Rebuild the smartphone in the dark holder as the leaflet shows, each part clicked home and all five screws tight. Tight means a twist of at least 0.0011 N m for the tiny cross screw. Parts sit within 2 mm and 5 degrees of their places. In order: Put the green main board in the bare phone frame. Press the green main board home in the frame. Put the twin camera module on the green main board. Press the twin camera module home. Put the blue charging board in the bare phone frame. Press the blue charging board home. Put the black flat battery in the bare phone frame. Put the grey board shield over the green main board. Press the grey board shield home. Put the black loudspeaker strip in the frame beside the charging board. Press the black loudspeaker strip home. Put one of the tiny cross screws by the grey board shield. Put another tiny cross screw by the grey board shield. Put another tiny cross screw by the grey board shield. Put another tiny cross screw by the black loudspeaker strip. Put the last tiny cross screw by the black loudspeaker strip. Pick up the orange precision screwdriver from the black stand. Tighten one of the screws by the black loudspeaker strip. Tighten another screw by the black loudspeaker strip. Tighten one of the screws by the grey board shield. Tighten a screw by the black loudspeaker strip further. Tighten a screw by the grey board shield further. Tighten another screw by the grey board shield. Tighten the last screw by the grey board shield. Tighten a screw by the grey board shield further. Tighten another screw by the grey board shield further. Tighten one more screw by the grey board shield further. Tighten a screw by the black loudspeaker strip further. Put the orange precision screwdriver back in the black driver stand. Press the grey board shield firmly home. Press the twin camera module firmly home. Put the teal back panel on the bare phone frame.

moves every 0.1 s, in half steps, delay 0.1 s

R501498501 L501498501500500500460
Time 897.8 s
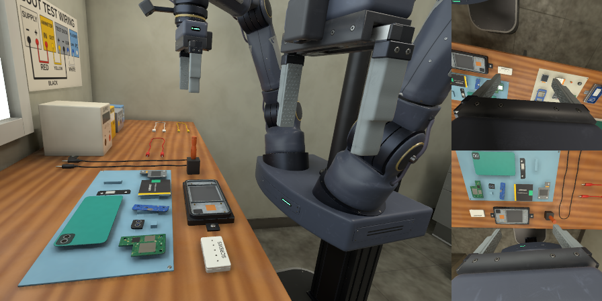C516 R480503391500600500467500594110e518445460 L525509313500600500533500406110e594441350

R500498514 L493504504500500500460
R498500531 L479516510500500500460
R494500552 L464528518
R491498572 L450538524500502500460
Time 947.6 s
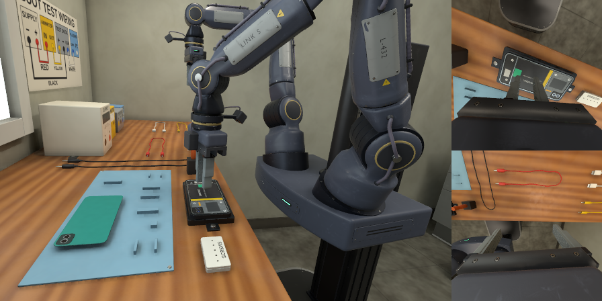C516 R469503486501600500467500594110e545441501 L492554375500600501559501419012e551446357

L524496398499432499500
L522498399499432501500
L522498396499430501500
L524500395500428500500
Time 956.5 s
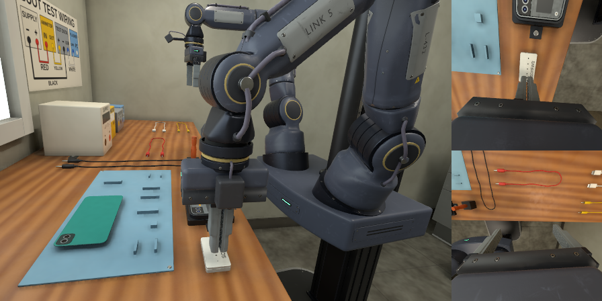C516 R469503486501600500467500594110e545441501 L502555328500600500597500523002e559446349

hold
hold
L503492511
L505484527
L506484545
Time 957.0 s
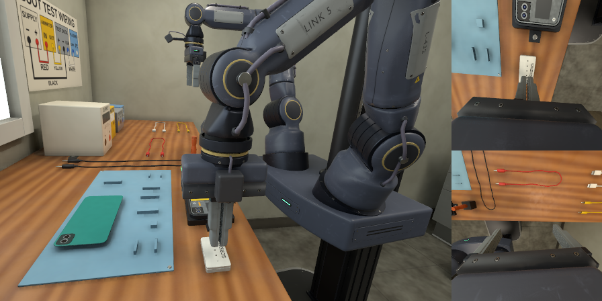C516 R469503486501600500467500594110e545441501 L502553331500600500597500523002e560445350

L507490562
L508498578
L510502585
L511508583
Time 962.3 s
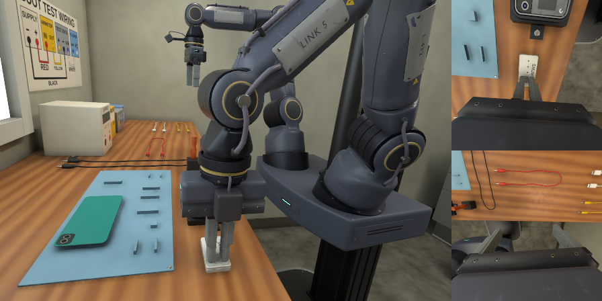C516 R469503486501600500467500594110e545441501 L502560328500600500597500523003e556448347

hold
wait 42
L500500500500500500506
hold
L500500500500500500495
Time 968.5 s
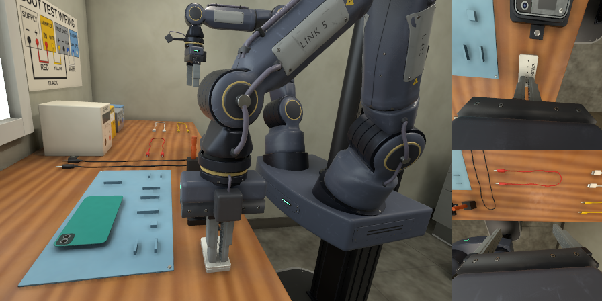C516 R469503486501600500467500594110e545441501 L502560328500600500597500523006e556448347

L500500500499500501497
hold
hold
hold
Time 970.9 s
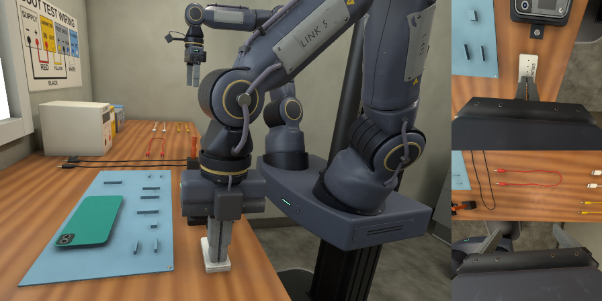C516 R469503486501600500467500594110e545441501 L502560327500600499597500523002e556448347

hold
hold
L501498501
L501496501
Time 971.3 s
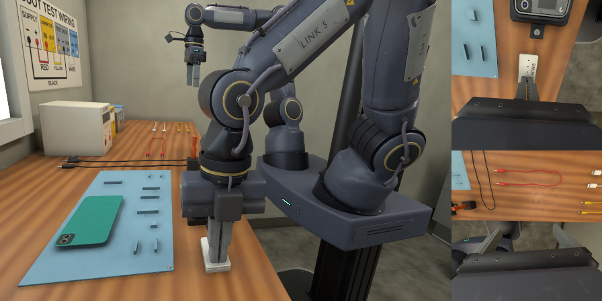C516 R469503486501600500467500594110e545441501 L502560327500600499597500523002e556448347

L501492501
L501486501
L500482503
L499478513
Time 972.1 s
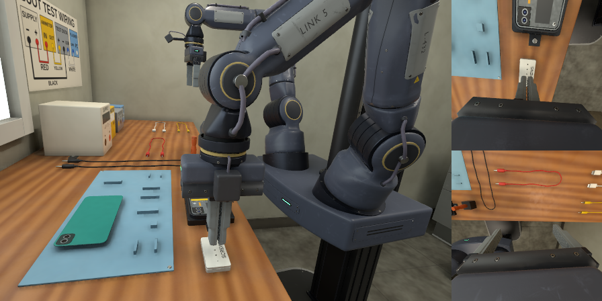C516 R469503486501600500467500594110e545441501 L501555331500600499597500523002e559446349

hold
L504494490
L505492480500500500507
L507500479
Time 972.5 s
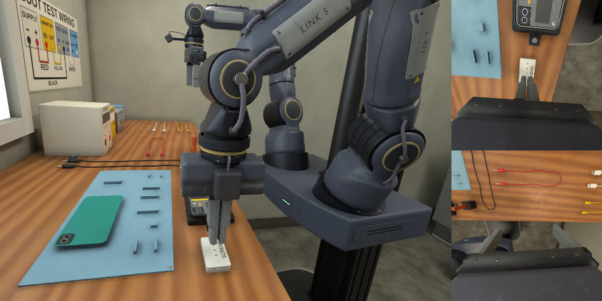C516 R469503486501600500467500594110e545441501 L501554329500600499597500523002e559446348

L504512487
L503512497
hold
hold
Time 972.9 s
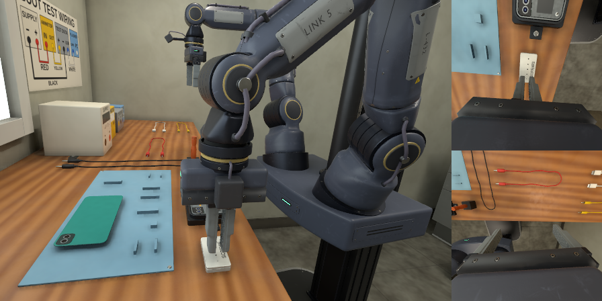C516 R469503486501600500467500594110e545441501 L502556328500600499597500523008e558446348

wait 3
L501512499
L500524500
L501524501
L501512501
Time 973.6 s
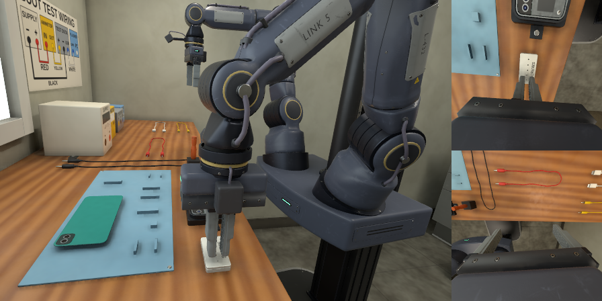C516 R469503486501600500467500594110e545441501 L502559328500600499597500523008e556448347

L503504500
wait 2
L501500501500500500503
L501500501500500500503
L501500501500500500503
L501500501500500500503
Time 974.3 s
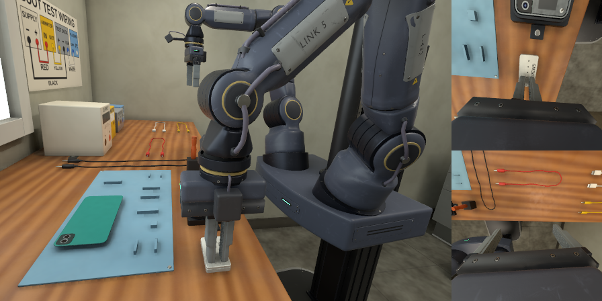C516 R469503486501600500467500594110e545441501 L502560327500600499597500523008e556448347

L503500500500500500495
hold
hold
hold
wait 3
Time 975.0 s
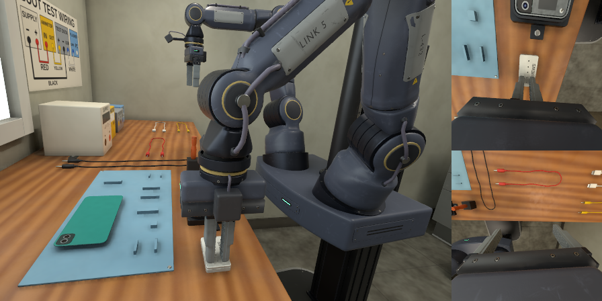C516 R469503486501600500467500594110e545441501 L502560328500600499597500523002e556448347

hold
hold
hold
hold
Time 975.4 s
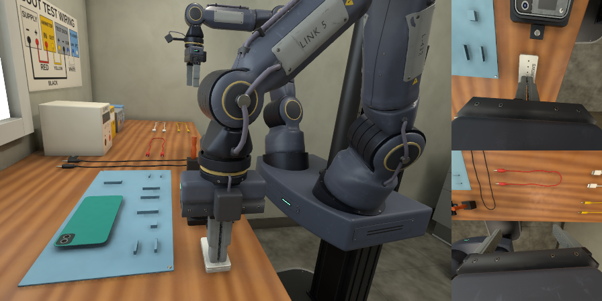C516 R469503486501600500467500594110e545441501 L502560328500600499597500523002e556448347

hold
hold
L501498499
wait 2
L501498501
hold
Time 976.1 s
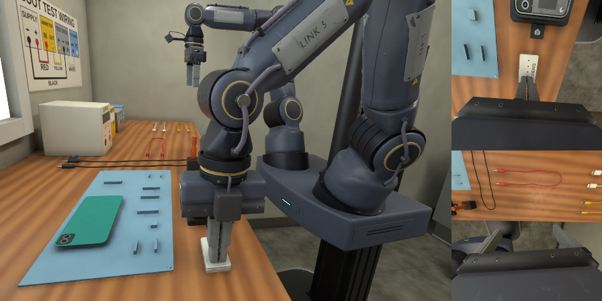C516 R469503486501600500467500594110e545441501 L502560327500600499597500523002e556448347

hold
hold
L501498501
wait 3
L501498499
L503500497
hold
L503502500
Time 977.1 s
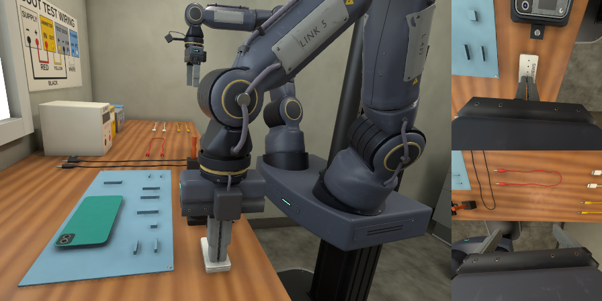C516 R469503486501600500467500594110e545441501 L502560327500600499597500523002e556448347

hold
hold
hold
L501500501500500500506
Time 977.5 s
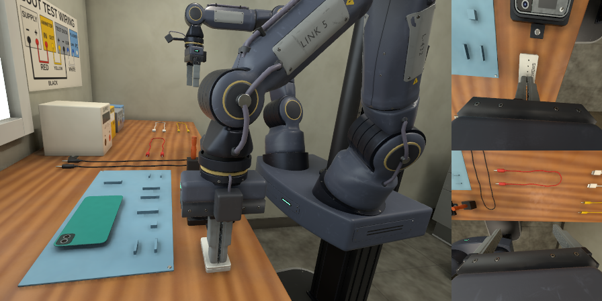C516 R469503486501600500467500594110e545441501 L502560327500600499597500523003e556448347

hold
hold
L501500501
hold
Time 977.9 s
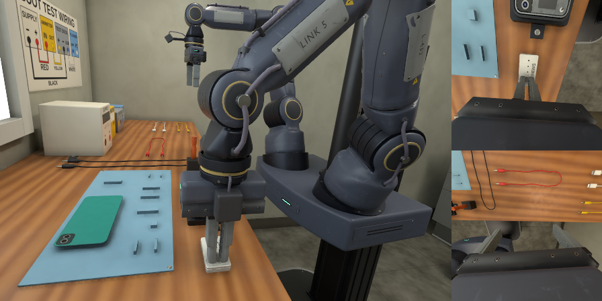C516 R469503486501600500467500594110e545441501 L502560327500600499597500523007e556448347

hold
hold
L501500501500500500503
L501500501500500500503
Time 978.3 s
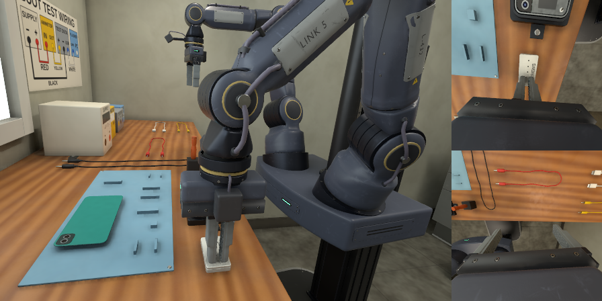C516 R469503486501600500467500594110e545441501 L502560327500600499597500523007e556448347

L501500501500500500503
L501500501501500501503
L501500501501500501496
hold
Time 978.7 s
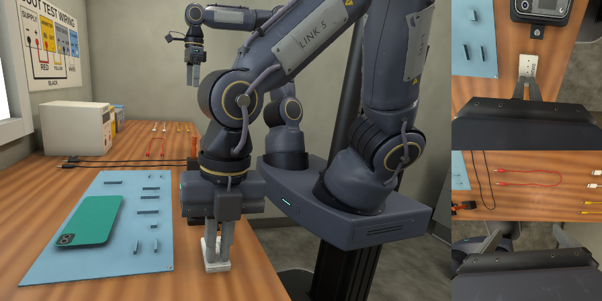C516 R469503486501600500467500594110e545441501 L502560327500600500597500523010e556448347

hold
hold
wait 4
L500498500
L500500500
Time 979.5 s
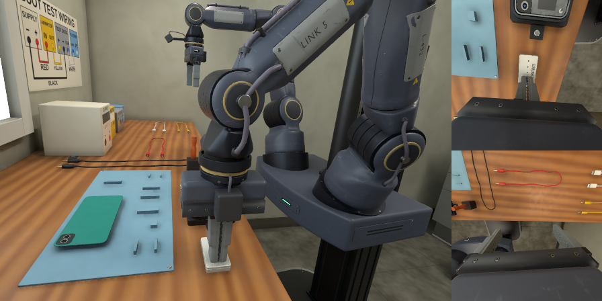C516 R469503486501600500467500594110e545441501 L502560328500600500597500523002e556448347

hold
L503502500
hold
hold
L503500500
L503498500
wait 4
L503496500
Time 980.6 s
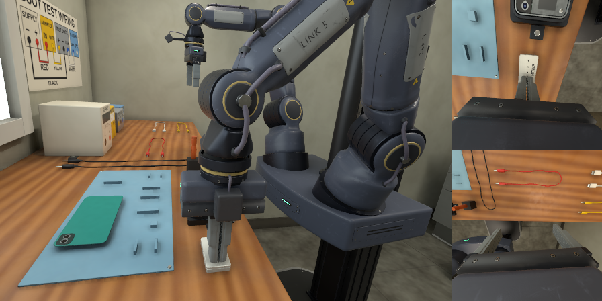C516 R469503486501600500467500594110e545441501 L502560328500600500597500523002e556448347

hold
hold
L500500500
hold
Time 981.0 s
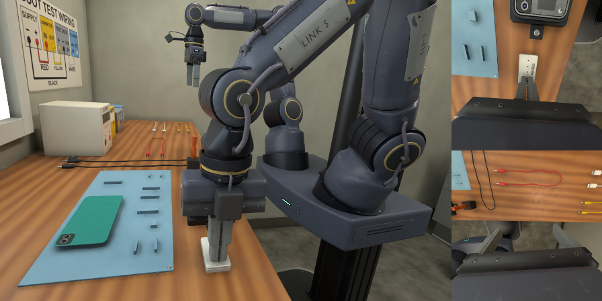C516 R469503486501600500467500594110e545441501 L502560328500600500597500523002e556448347

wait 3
L503500500
L503502500
hold
L501500499
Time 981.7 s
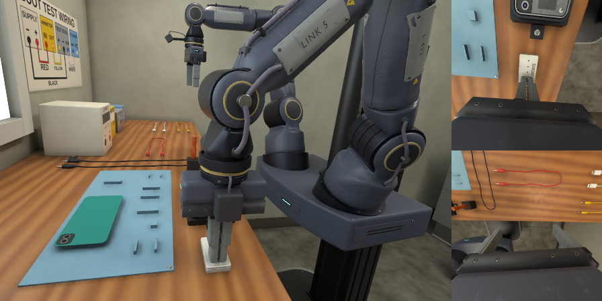C516 R469503486501600500467500594110e545441501 L502560327500600500597500523002e556448347

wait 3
L501498501
hold
L501494501
L501492501
L501486501
L500482503
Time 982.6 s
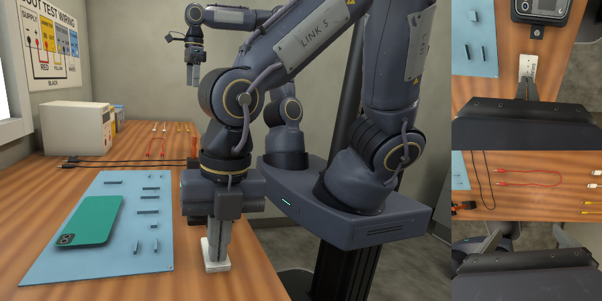C516 R469503486501600500467500594110e545441501 L502559328500600500597500523002e557447347

L499478513
L496478524
L498486520
hold
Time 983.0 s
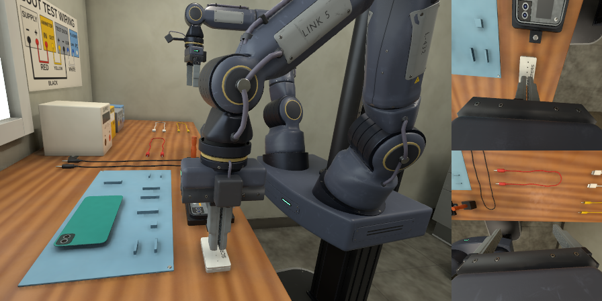C516 R469503486501600500467500594110e545441501 L501555331500600500597500523002e559446349

hold
hold
L505510486
L507522476
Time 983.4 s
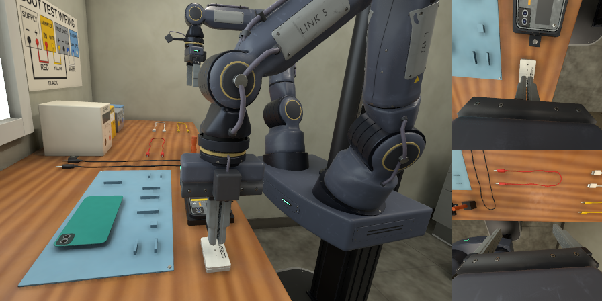C516 R469503486501600500467500594110e545441501 L501555330500600500597500523002e558446348

L507524479
L504518493
L503510500
L501506501
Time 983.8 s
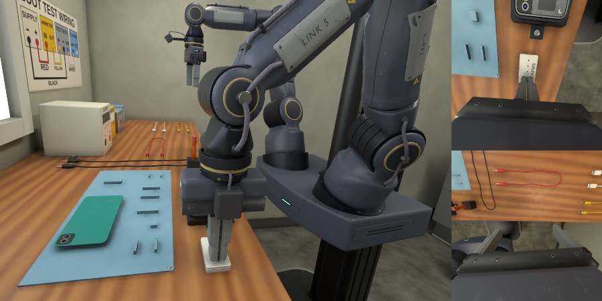C516 R469503486501600500467500594110e545441501 L502560328500600500597500523002e556448347

hold
L503502500
hold
hold
L503500500500500500506
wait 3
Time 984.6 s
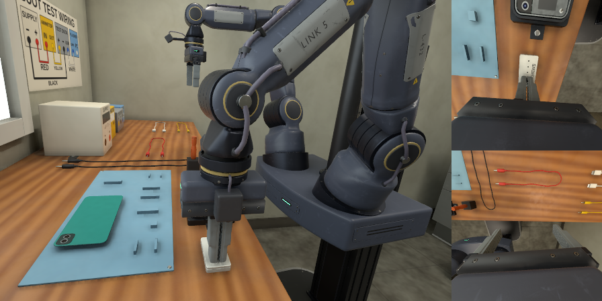C516 R469503486501600500467500594110e545441501 L502560328500600500597500523006e556448347

hold
hold
hold
hold
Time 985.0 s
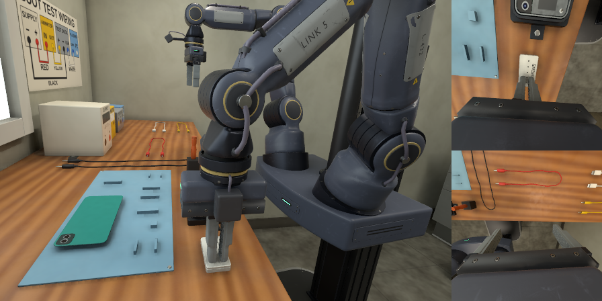C516 R469503486501600500467500594110e545441501 L502560328500600500597500523006e556448347

hold
L503500500499500499503
L503500500499500499503
L501500499500500500503
L500500500
hold
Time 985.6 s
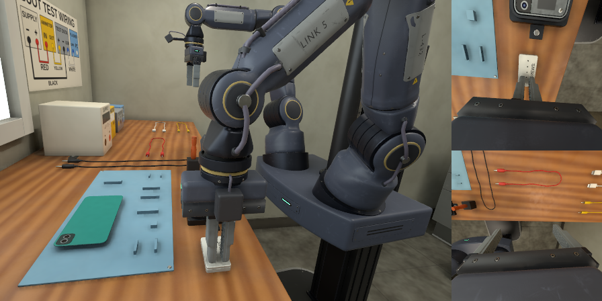C516 R469503486501600500467500594110e545441501 L502560328500600500597500523008e556448347

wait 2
L500500500500500500503
L500500500500500500503
L500500500500500500503
L500500500500500500503
L500500500500500500503
L500500500499500501495
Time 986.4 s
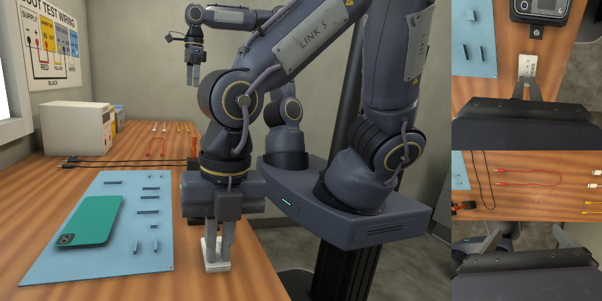C516 R469503486501600500467500594110e545441501 L502560328501600500597500523011e555448347

hold
hold
hold
L503500500
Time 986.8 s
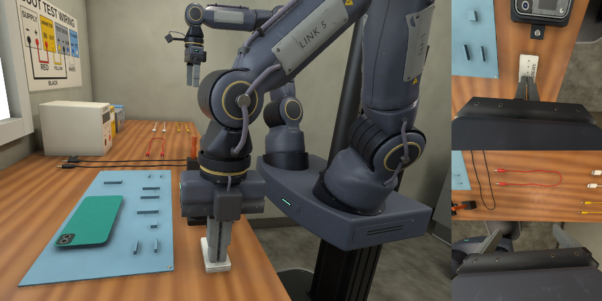C516 R469503486501600500467500594110e545441501 L502560328500600499597500523003e556448347

hold
hold
L503500500500500500505
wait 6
L501500501500500500503
L501500501500500500503
L503500500500500500503
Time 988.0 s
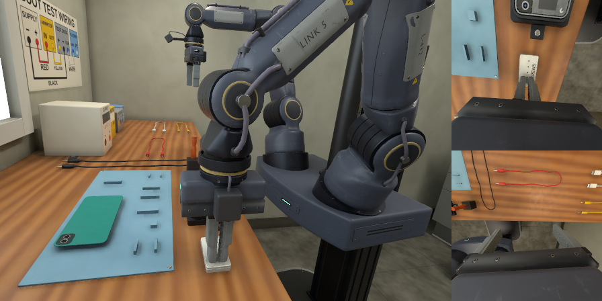C516 R469503486501600500467500594110e545441501 L502560328500600499597500523006e556448347

L503500500500500500503
hold
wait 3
L501500501500500500503
L501500501500500500503
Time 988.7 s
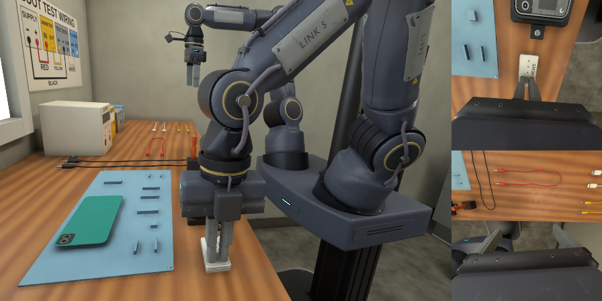C516 R469503486501600500467500594110e545441501 L502560328500600499597500523010e556448347

L501500501500500500496
hold
hold
hold
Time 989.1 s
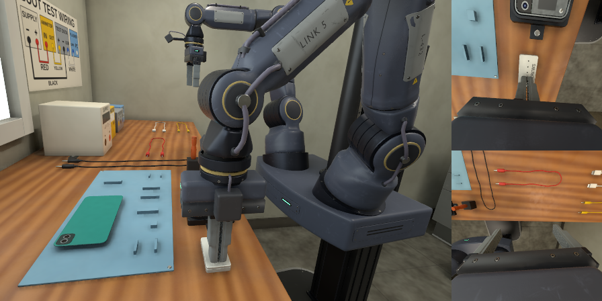C516 R469503486501600500467500594110e545441501 L502560328500600499597500523002e556448347

L501500499
hold
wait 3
L503498500
hold
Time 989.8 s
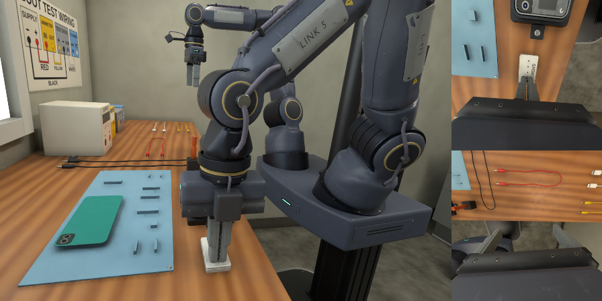C516 R469503486501600500467500594110e545441501 L502560328500600500597500523002e556448347

hold
L500498500
hold
hold
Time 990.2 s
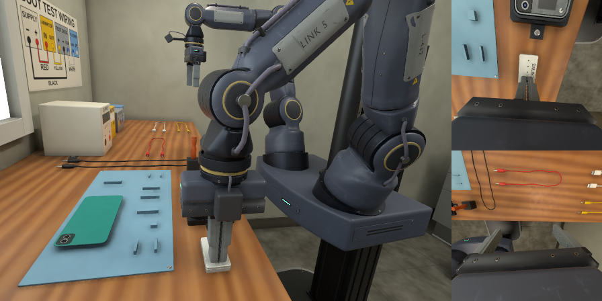C516 R469503486501600500467500594110e545441501 L502560327500600499597500523002e556448347

L501498501
hold
hold
hold
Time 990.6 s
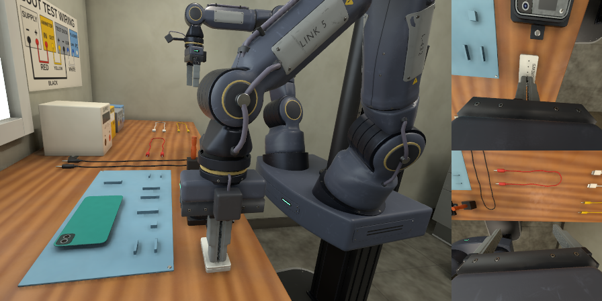C516 R469503486501600500467500594110e545441501 L502560328500600499597500523002e556448347

L501498499
L503500497
hold
L503502500
hold
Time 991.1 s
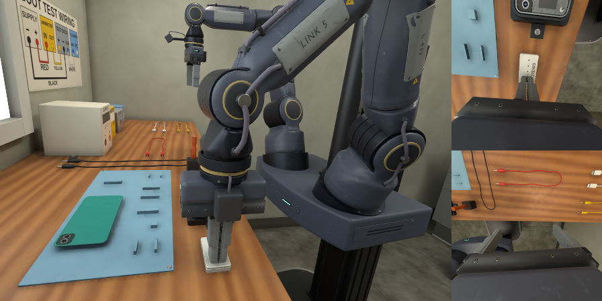C516 R469503486501600500467500594110e545441501 L502560327500600499597500523002e556448347

hold
hold
L501498501
L501496501
L501492501
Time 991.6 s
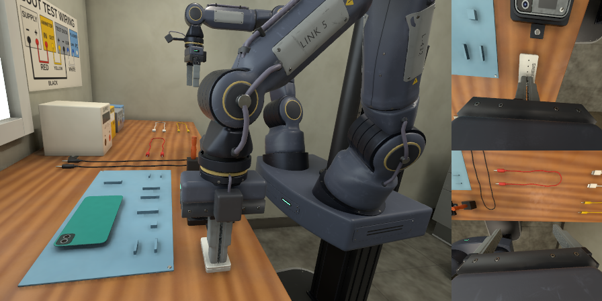C516 R469503486501600500467500594110e545441501 L502560327500600499597500523002e556448347

L501486501
L500482503
L496478513
L495478523
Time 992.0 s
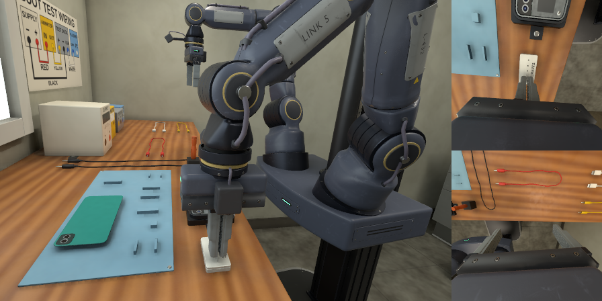C516 R469503486501600500467500594110e545441501 L501557328500600499597500523002e558447348

L498484520
hold
hold
hold
L496492513
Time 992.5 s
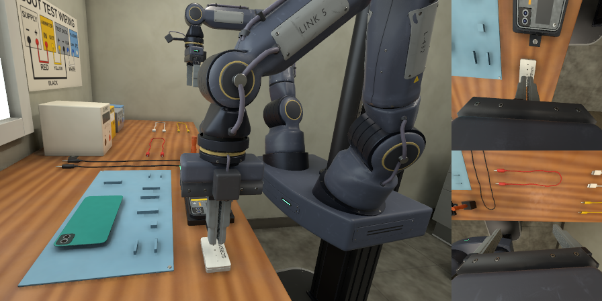C516 R469503486501600500467500594110e545441501 L501555331500600499597500523002e558446349

L491484530
L481484551
L477490567
L469498584
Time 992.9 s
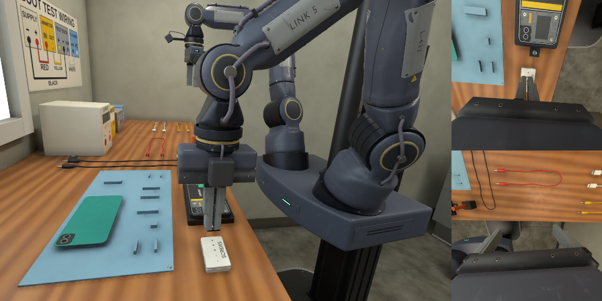C516 R469503486501600500467500594110e545441501 L497552340500600499597500523002e558445352

L468502591
L468506588
L470510580
L480514556501500501500
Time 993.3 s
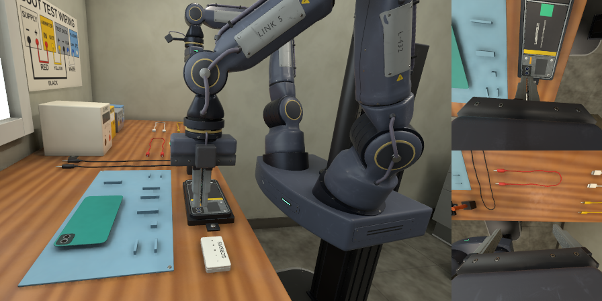C516 R469503486501600500467500594110e545441501 L491554358500600499597500523002e552445359

L487516537
L496510518
hold
hold
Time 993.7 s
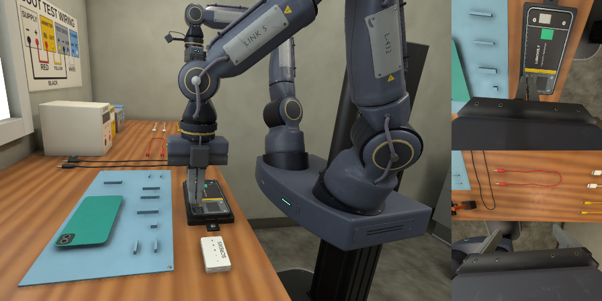C516 R469503486501600500467500594110e545441501 L489556363500600500597500523002e549446362

hold
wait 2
L501504499
L501508499
hold
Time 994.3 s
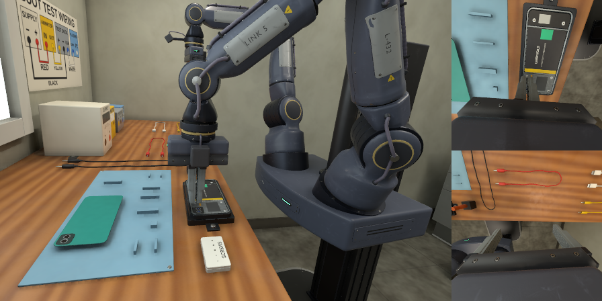C516 R469503486501600500467500594110e545441501 L489556363500600500597500523002e548447361

hold
hold
L503500500
L503502500500500500506
hold
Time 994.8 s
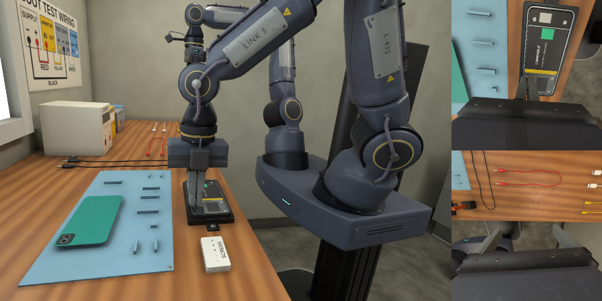C516 R469503486501600500467500594110e545441501 L489557363500600500597500523002e548447361

hold
L500500500
hold
hold
